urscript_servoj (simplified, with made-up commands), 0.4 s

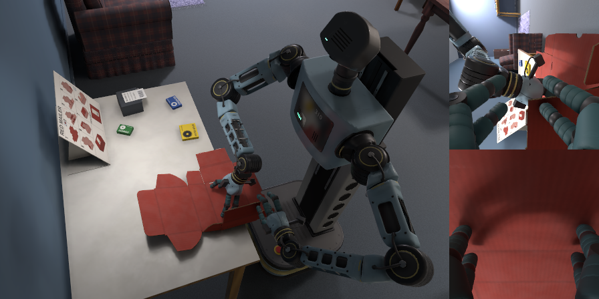R joints 57 19 -98 106 31 -83 5, 402 -2 660, 41 -1 -91, 2 100 0, 112, tips 19 -66 131, 19 66 131, -19 66 131, -19 -66 131. L joints 71 82 -115 121 -11 43 54, 300 125 797, -2 -97 -25, 1 25 -97, 40, tips 19 28 131, 19 -28 131, -19 -28 131, -19 27 131. Torso joints 580. Base. Camera 679 622 1839, -25 -57 -79, -94 34 5
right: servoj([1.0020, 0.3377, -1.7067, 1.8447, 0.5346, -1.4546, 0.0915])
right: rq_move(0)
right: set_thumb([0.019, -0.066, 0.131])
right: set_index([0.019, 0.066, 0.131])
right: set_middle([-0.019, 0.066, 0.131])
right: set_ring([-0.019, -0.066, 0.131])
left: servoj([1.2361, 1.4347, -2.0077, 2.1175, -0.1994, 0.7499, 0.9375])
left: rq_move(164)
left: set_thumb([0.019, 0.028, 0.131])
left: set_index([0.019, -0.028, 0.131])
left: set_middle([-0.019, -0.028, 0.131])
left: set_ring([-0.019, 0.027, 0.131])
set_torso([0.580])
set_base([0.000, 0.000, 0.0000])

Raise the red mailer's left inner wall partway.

right: servoj([0.9949, 0.3376, -1.7151, 1.8348, 0.5218, -1.4433, 0.0971])
right: rq_move(25)
right: set_thumb([0.020, -0.060, 0.133])
right: set_index([0.019, 0.059, 0.134])
left: servoj([1.2153, 1.5331, -2.0155, 1.9241, -0.3441, 0.9288, 0.9407])
left: set_thumb([0.019, 0.029, 0.131])
left: set_ring([-0.019, 0.026, 0.131])
set_base([0.000, 0.000, -0.0003])
